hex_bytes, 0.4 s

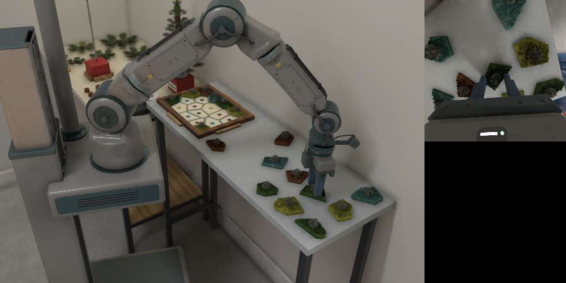R 282 813 993, 0 100 0, 15 0 -99, 40. Camera 1621, 0 55 83, 100 1 0

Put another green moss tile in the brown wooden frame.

7FE7FF8097FA8177FFD5C
